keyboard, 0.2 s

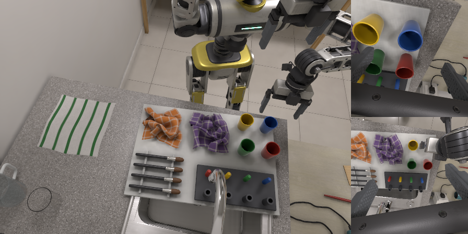R 279 389 411, 0 100 0, 99 0 15, 110. L 388 694 385, -5 97 -25, 98 0 -20, 110. Base. Camera 1011, 3 89 46, 100 -3 0

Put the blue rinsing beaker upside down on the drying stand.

-
